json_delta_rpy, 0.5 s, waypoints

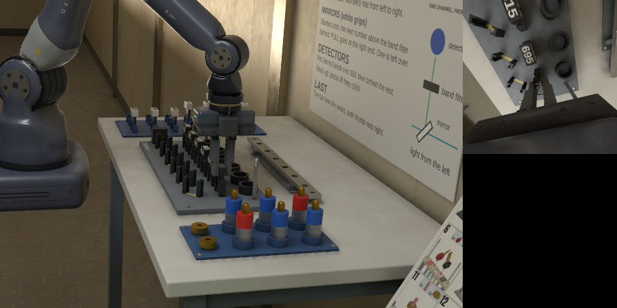R 410 -233 64, 0 -1 -100, 100 0 0, 15. Base. Camera 37 -1519 505, 28 91 -29, 96 -27 6

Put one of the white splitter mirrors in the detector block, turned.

{"arm": {"position": {"x": -0.1, "y": 1.0, "z": -0.4}, "rotation": {"roll": 0.1, "pitch": 0.4, "yaw": 0.0}, "grip": 0.28}}
